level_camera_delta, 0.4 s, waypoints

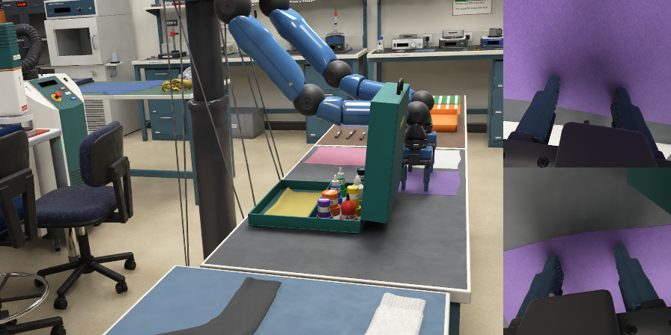R 463 570 1677, -1 100 0, -94 -1 35, 56. L 532 570 1859, 0 100 1, -93 0 36, 56. Base. Camera 586, -2 28 96, 100 6 0

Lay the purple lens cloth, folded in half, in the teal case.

R500504500500500500500 L501505500500500500500 B500500500
